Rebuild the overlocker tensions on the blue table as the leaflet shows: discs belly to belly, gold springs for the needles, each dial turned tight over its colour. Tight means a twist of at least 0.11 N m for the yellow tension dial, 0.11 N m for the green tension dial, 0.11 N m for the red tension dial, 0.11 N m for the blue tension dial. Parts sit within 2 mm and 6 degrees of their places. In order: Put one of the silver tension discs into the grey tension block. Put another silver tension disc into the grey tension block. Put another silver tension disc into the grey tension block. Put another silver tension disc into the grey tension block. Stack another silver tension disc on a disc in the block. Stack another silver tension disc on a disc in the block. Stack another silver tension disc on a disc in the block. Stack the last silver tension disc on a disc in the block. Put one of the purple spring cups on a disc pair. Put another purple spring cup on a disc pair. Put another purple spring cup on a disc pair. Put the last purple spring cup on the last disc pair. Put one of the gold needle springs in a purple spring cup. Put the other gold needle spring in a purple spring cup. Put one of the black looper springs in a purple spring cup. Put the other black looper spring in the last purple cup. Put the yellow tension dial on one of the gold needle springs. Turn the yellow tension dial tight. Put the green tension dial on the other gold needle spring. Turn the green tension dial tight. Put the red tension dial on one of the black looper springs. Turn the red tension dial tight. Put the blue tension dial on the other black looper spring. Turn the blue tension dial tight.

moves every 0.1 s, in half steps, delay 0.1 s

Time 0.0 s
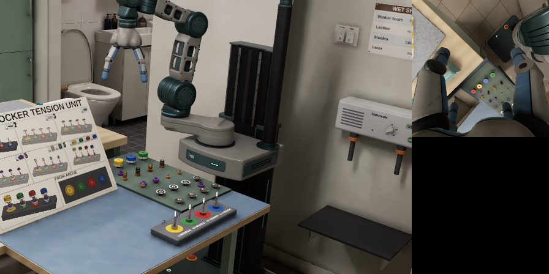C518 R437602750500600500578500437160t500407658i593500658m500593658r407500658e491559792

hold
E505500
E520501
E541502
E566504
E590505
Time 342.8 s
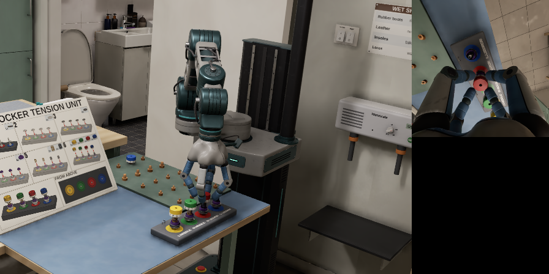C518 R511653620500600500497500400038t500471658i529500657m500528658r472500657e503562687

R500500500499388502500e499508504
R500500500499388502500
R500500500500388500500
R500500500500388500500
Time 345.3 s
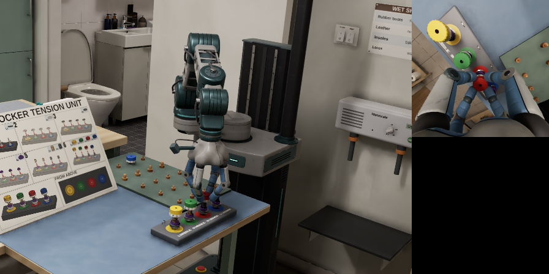C518 R511653620500600500561500579029t500475658i524500658m500523658r476500658e502565688

R500500500500612500500t500508497i492500496m500488495r511500495
R500500500500614500500
R500500500500614500500
R499498502500612500500r509500496
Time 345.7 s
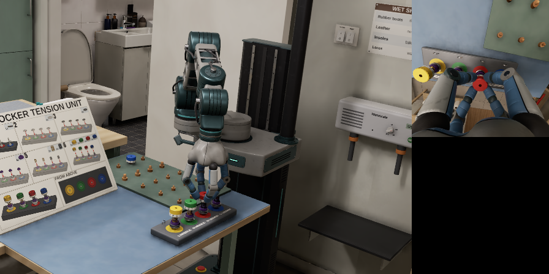C518 R511653620500600500599500510026t500477657i523500657m500522658r477500657e503564687

R499498502500612500500t500506498e499504502
R500498500501612498500
R499498502501612498500
R500498500500612500500
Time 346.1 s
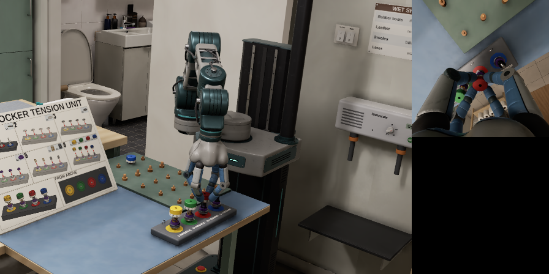C518 R511653620500600500576500435026t500477657i523500657m500522658r477500657e503564687

R499498502500614500500
R499498502500614500500
R499498502500612500500
R499498502500612500500
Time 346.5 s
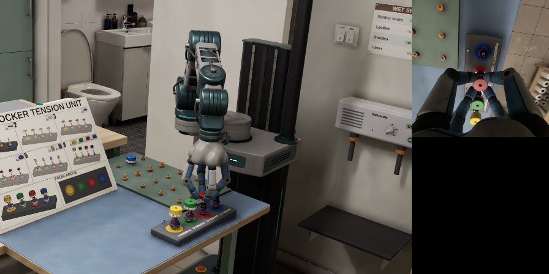C518 R511653620500600500505500400026t500477657i523500657m500522658r477500657e503562687

R499498502500612500500e499502502
R499498502500612500500
R499498502500612500500
R500498500498612499500
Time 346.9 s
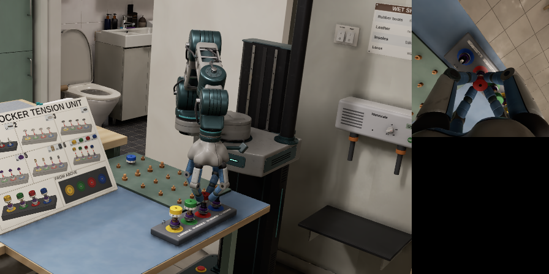C518 R511653620500600500431500428026t500477657i523500657m500522658r477500657e503562687

R500498500498614499500
R500498500500614500500
R500498500500612500500
R500498500500612500500
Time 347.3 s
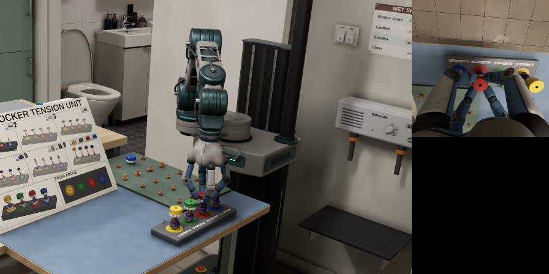C518 R511653620500600500400500501026t500477657i523500657m500522658r477500657e504561686

R500498500500612500500e499502502
R500498500500612500500
R499498502500610500500
R500498500500592500500
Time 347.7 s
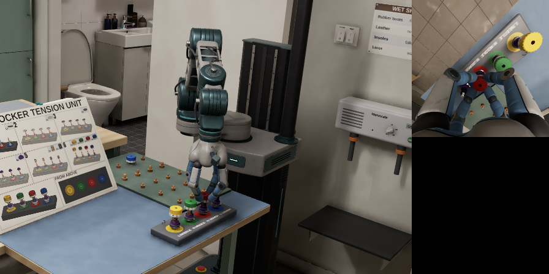C518 R511653620500600500432500573026t500477657i523500657m500522658r477500657e504561686

R500498500500570500500
R500498500500540500500
hold
hold
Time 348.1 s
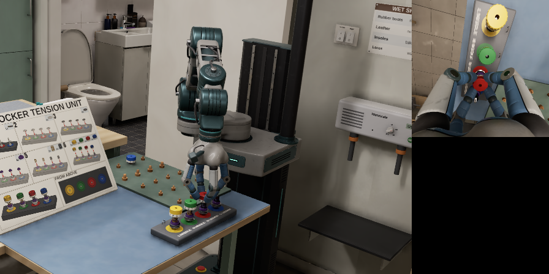C518 R511653620500600500468500595026t500477657i523500657m500522658r477500657e504560686

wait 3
R500496500
Rm499489495
Rm499489495
Rm499489495
Rm499489495
Rm499489495
Rt500503499i496500499m499494498r505500498
Rt500500499i500500499m500499500r501500500
Rt500498500i502500500m500502500r498500500
Rt500496500i504500500m500504500r496500500
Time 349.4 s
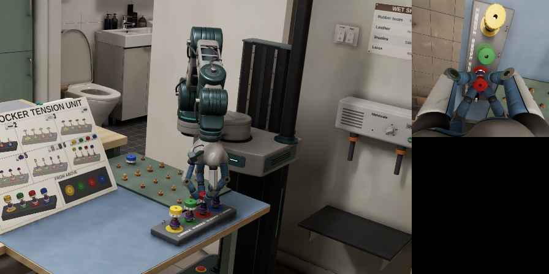C518 R511653620500600500468500595028t500476657i524500657m500523658r476500658e504560686

Rt500496500i504500500m500504499r496500499
Ri502500500
Ri501500500m500503499r498500500
Ri501500500
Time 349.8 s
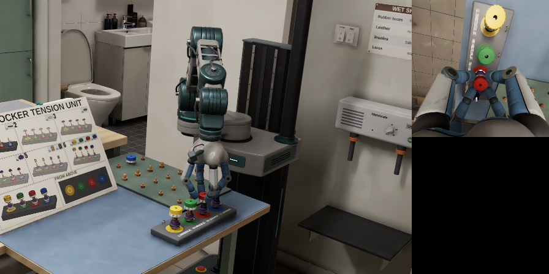C518 R511653620500600500468500595037t500472657i527500657m500528658r472500657e504560686

R500500500500486500500m500501500
R500500500500462500500
R500500500500434500500
R499500502500410500500
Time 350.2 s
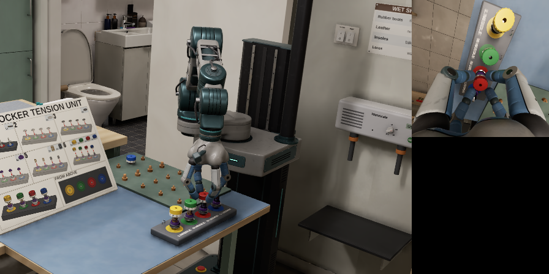C518 R511653620500600500445500583038t500472657i528500657m500529658r472500657e504560686

R499500502500394500500
R500500500500388500500e496508505
R500500500500388500500
R499500502500388500500
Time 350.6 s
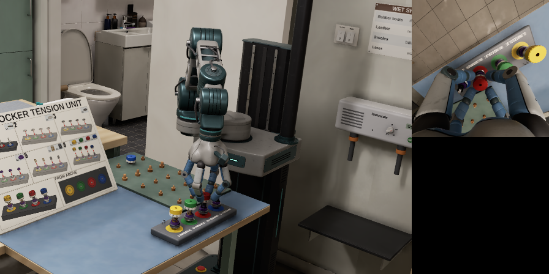C518 R511653620500600500402500520038t500472657i528500657m500529658r472500657e504561686

R500500500500388500500
R500500500500388500500
R500500500500388500500
R500498500500386500500
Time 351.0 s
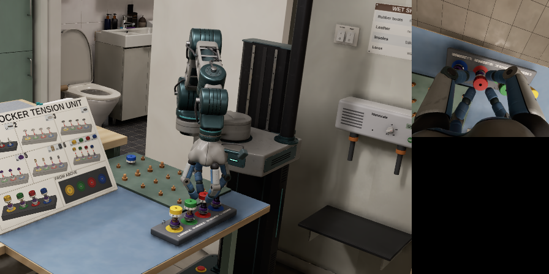C518 R511653620500600500418500443038t500472657i528500657m500529658r472500657e503562687

R500498500500386500500e497508500
R500500500500388500500
R500502500500388500500
R501500498500388500500
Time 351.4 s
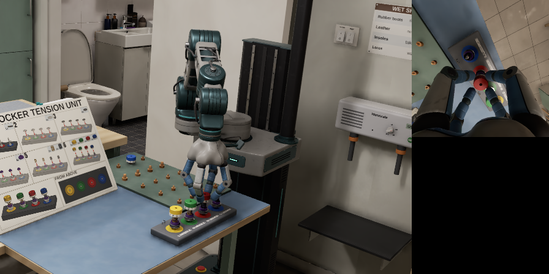C518 R511653620500600500486500401038t500472657i528500657m500529658r472500657e503563687

R501500498500388500500
R502500501500388500500
R500500503500388500500e498508503
R500500500500388500500
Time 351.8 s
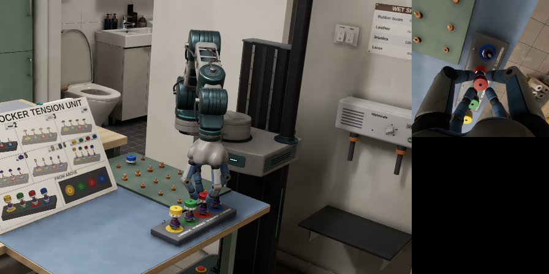C518 R511653620500600500562500421038t500472657i528500657m500529658r472500657e503563687

R497500500500388500500
R500500500499388502500
R500500500499388502500
R500498500500388500500
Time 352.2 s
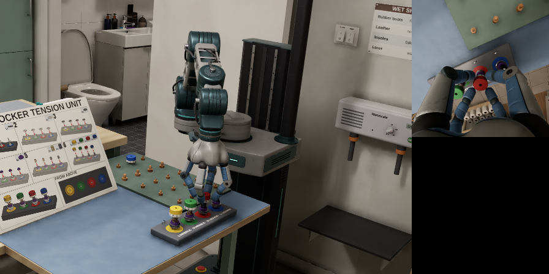C518 R511653620500600500600500491038t500472657i528500657m500529658r472500657e503564687

R500500500500388500500
R500500500500388500500e498506506
R502500501499388502500
R500498500500386500500
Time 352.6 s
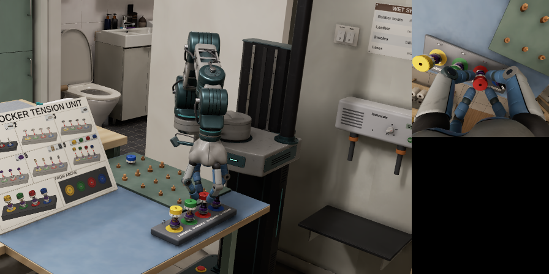C518 R511653620500600500575500566038t500472657i528500657m500529658r472500657e502565688

R500500500500398500500
R500500500500418500500
R499500502500446500500
R500500500500476500500
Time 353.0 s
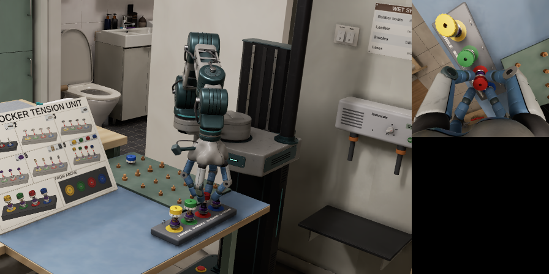C518 R511653620500600500525500597038t500472657i528500657m500529658r472500657e502565688

R500500500500494500500
R500500500
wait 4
R500502500
hold
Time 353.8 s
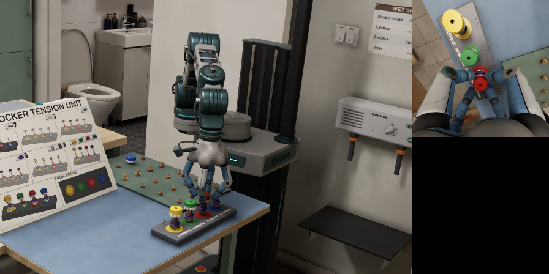C518 R511653620500600500522500598038t500472657i528500657m500529658r472500657e502565687

hold
hold
Rt500505500i496500500m500495500r505500500
hold
Rt500505500m500495500
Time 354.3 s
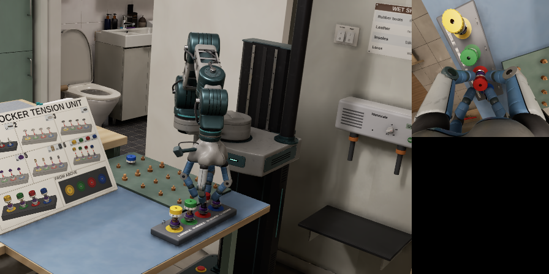C518 R511653620500600500522500598031t500475657i526500657m500526658r475500657e502565687

Rt500505500i496500500m500495500r505500500
Rt500500499i496500501m500495500r505500500
R499502502t500499500i499500501m500499500r500500499
Rt500504498i497500498m500494497r505500497
R500502500t500508497i492500495m500490495r509500495
R500500500500514500500r510500496
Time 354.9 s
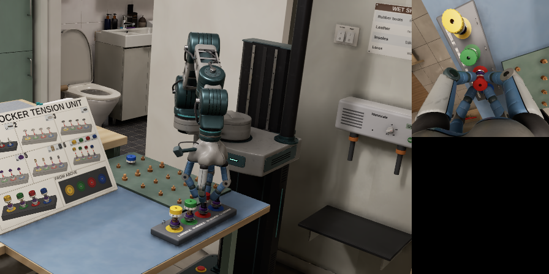C518 R511653620500600500522500598027t500477657i523500658m500523658r477500657e502565687

R500500500500538500500
R500500500500566500500e499504502
R500500500500590500500
R500500500500606500500
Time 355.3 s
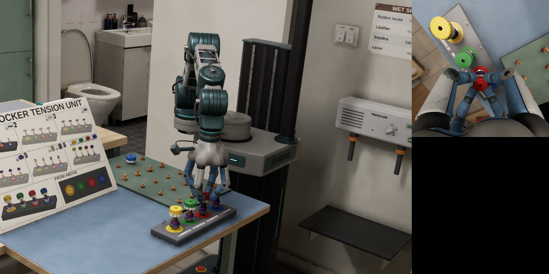C518 R511653620500600500553500585026t500477657i523500657m500523657r477500657e502565687

R500500500500612500500
R500500500500612500500
R500498500500612500500
R500498500500614500500e501500498
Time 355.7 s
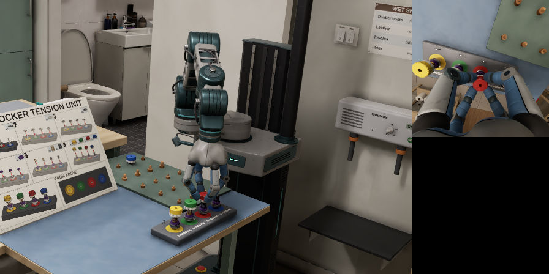C518 R511654620500600500598500521026t500477657i523500657m500523657r477500657e503564687

R500500500500614500500
R499500502500612500500
R500498500501612498500
R500498500501612498500
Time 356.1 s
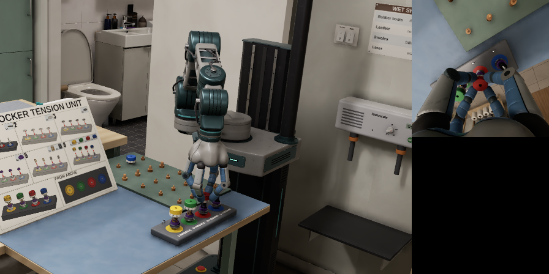C518 R511654620500600499582500443026t500477657i523500657m500523658r477500657e503563687

R500500500501612498500e498502499
R500498500500612500500
R500498500500612500500
R500500500500614500500
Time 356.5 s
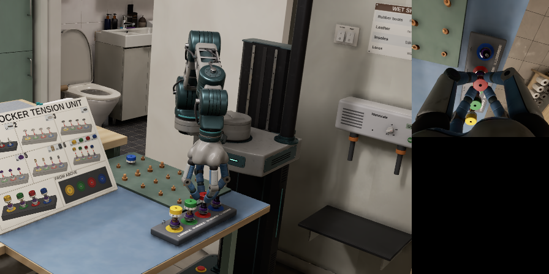C518 R511654620500600500515500401026t500477657i523500657m500523657r477500657e503563687

R500498500501614498500
R500498500501612498500e497500500
R500498500500612500500
R500498500500612500500
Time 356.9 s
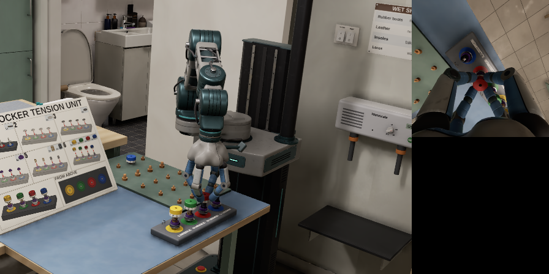C518 R511654620500600500438500421026t500477657i523500657m500523657r477500657e503562686

R500498500500612500500
R500498500498612499500
R500498500498612499500
R500498500500612500500e500500500
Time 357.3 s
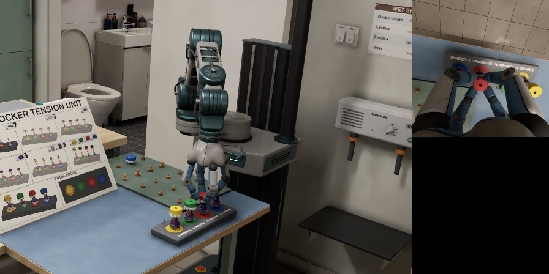C518 R511654620500600500400500490026t500477657i523500657m500523657r477500657e504561686

R500498500500612500500t500506498i492499497r508499497
R500498500500614500500i492499497r508499497
R500498500500614500500i492499497r509499497
R500498500500602500500i492499497r509499497
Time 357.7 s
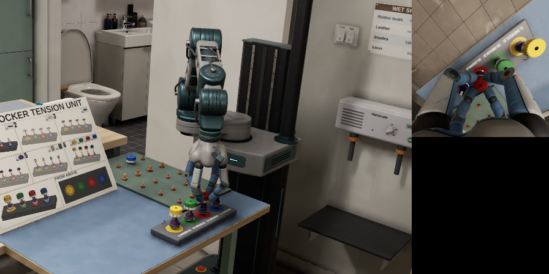C518 R511654620500600500425500566026t500477657i523500657m500523657r477500657e504561686

R500498500500582500500i492499497r509499497
R500498500500554500500i492499497r509499497
R500498500500524500500i492499497r509499496
Ri492498497r509498496
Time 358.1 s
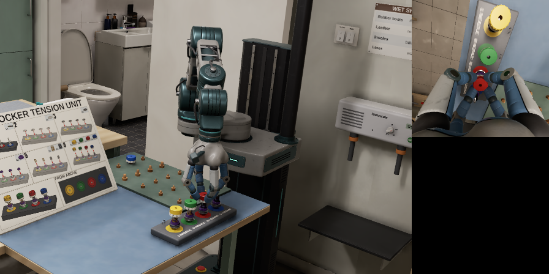C518 R511654620501600500467500594026t500477657i523500657m500523658r477500658e504560686

Ri492498497r509498496
Ri492498497r509498496
Ri492498496r508498496
Ri492498496r509498496
Ri492498496r509498496
Ri492498497r509498496
Ri492498497r509498496
Ri492498497r509498496
Ri492498496r509498496
Ri492498496r509498496
Rt500505498i494499497m500493497r507499497
Rt500502499i498500499m500498499r502500499
Rt500499500i501500500m500501500r499500500
Rt500497500i503500500m500503500r497500500
Rt500495500i505500500m500504500r496500500
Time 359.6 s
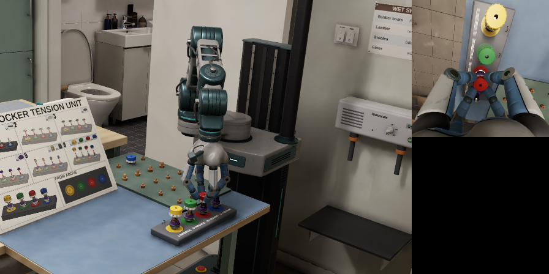C518 R511653620501600500468500595030t500476658i525500657m500525658r476500658e504560686

Ri504500500
Ri502500500m500503500r497500500
hold
R499500502500496500500
R499500502500476500500e496508502
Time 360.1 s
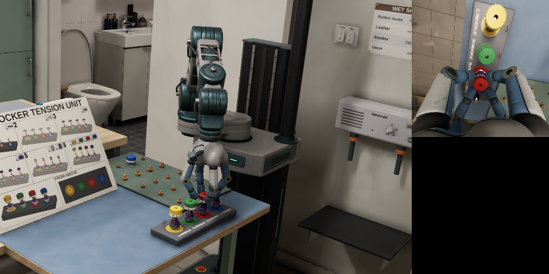C518 R511653620501600500467500594038t500472658i528500657m500528658r472500658e504560686

R500498500500450500500
R500498500500420500500
R500500500500400500500
R500502500499390502500
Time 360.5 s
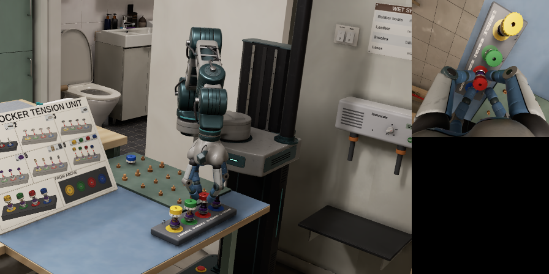C518 R511653620500600500431500572038t500472658i528500657m500529658r472500658e504561686

R500500500499388502500
R500500500500388500500
R500500500500388500500
R499500502500388500500e495510503
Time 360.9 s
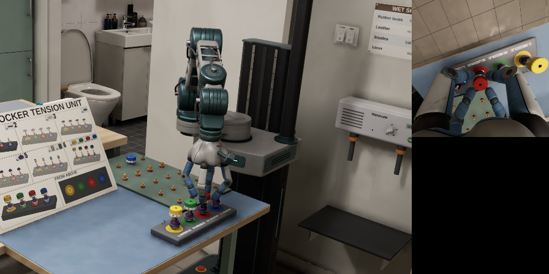C518 R511653620500600500400500500038t500472658i528500657m500529658r472500658e504561686

R500498500500388500500
R499500502500388500500
R501500498500388500500
R501500498500388500500
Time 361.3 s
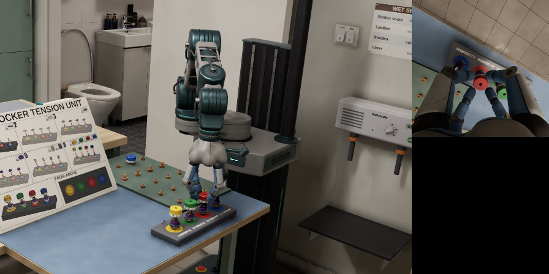C518 R511653620500600500431500427038t500472658i528500657m500529658r472500658e503562687

R500500500500388500500
R500500500500388500500
R500500500500386500500
R500500500500386500500e498508503
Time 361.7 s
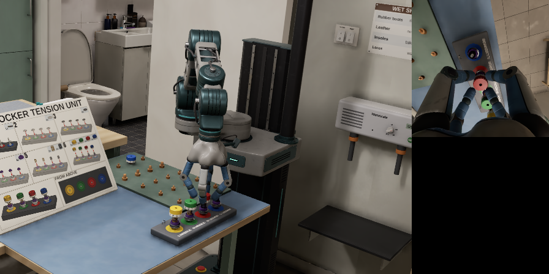C518 R511653620501600500505500400038t500472658i528500657m500529658r472500658e503563687

R500500500500388500500
R500500503499388502500
R502500501499388502500
R500500500500388500500
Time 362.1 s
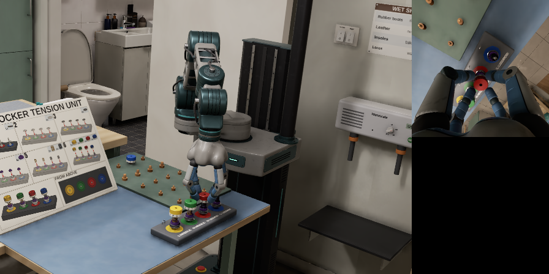C518 R511653620500600500577499436038t500472658i528500657m500529658r472500658e503563688

R498500499500388500500
R500500500500388500500e499506502
R502498501499388502500
R500498500499388502500
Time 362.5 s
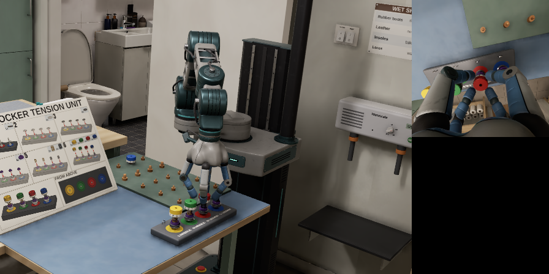C518 R511653620501600500599499511038t500472658i528500657m500529658r472500658e502564688

R500500500500388500500
R500500500500388500500
R500500500500390500500e498508506
R500500500499408502500
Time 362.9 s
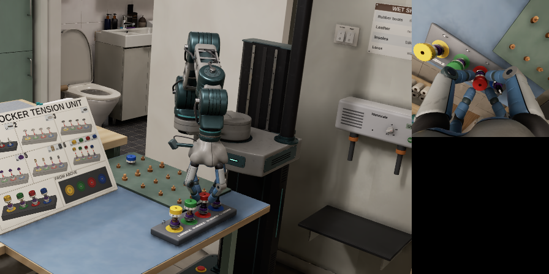C518 R511653620500600500561500580038t500472658i528500657m500529658r472500658e502565688

R500500500500430500500
R500500500500462500500
R500500500500486500500
hold
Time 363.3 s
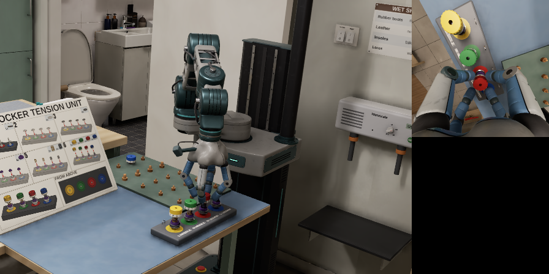C518 R511653620500600500522500597038t500472658i528500657m500529658r472500658e502565688

hold
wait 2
Rt500505500i496500501m500494500r505500500
hold
R500502500t500505500i496500500m500494500r505500500
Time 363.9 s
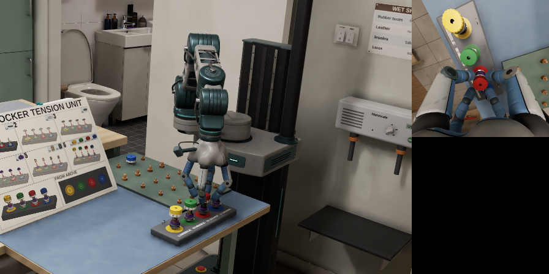C518 R511653620500600500522500598033t500474658i527500658m500526658r474500658e502565688

Rt500505500i494500500m500494500r505500500
Rt500501500i494500500m500499500r506500500
Rt500502499i497500499m500496498r503500499
Rt500505497i493500496m500491496r507500496
Rt500507497i490500495m500488495r510500495
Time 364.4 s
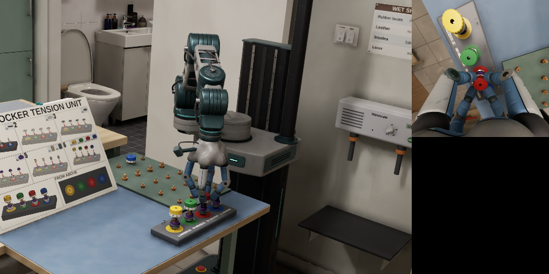C518 R511653620500600500522500598028t500476658i524500659m500523658r477500658e502565688

R499500502500504500500m500489495
R499500502500526500500i491500496
R500500500500552500500
R500500500500580500500m500490496
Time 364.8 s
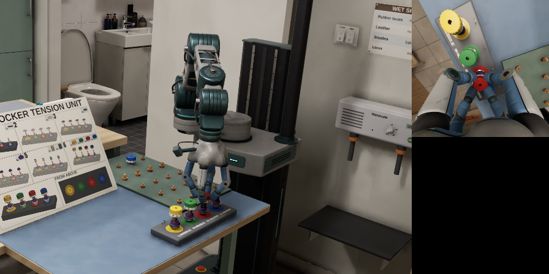C518 R511653620500600500534500594026t500477657i523500658m500522658r477500658e502565688

R500500500500600500500
R500500500500610500500
R500500500500612500500
R500500500500612500500e500502500
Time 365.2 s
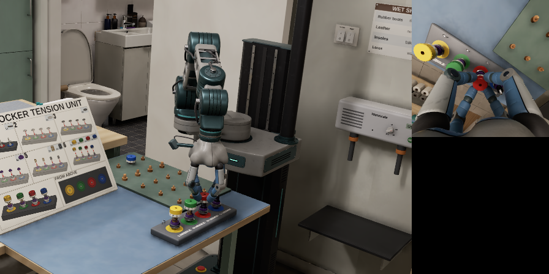C518 R511653620500600500587500549026t500477657i523500658m500522658r477500658e503564687

R499500502500612500500
R499500502500614500500
R500500500501614498500
R500500500501612498500
